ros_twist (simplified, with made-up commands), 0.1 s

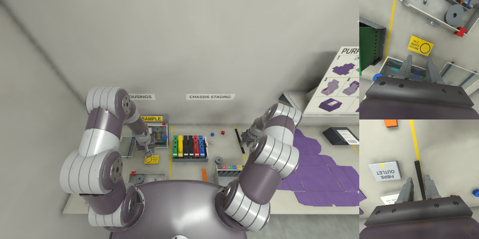R 428 -442 56, -1 -1 -100, 0 100 -1, 32. L 353 181 119, -1 0 -100, -20 98 0, 37. Base. Head 0 52. Camera 18 -1 846, 62 0 -78, 0 -100 0

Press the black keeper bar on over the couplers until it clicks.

right_twist: {linear: {x: 0.151, y: 0.002, z: -0.066}, angular: {x: -0.04, y: 0.00, z: 0.00}}
right_gripper: {position: 0.032}
left_twist: {linear: {x: 0.000, y: 0.000, z: 0.000}, angular: {x: 0.00, y: 0.00, z: 0.00}}
left_gripper: {position: 0.037}
cmd_vel: {linear: {x: 0.000, y: 0.000}, angular: {z: 0.00}}
head: {pan: 0.00, tilt: 0.00}
